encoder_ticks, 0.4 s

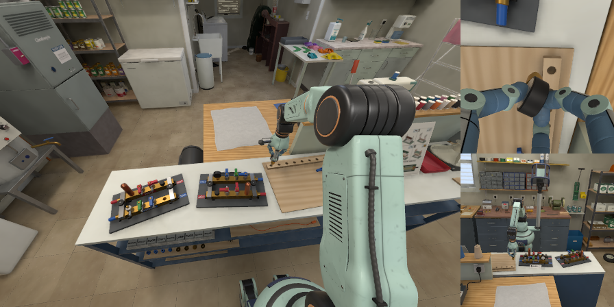R joints 8 34 87 1 51 17, 545 -78 132, 1 0 -100, 91 -43 1, 10, tips 0 -18 145, 5 9 142, -6 9 142. Torso joints 284. Base. Head -6 47. Camera 51 202 715, 68 -7 -73, -11 -99 0
2138,2437,3034,2060,2634,2237,10,0,-18,145,5,9,142,-6,9,142,284,0,0,2048,1979,2583

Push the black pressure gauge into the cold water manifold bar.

2008,2384,3105,2041,2619,2275,21,0,12,126,-20,-11,117,19,-11,117,285,0,0,2048,1978,2583
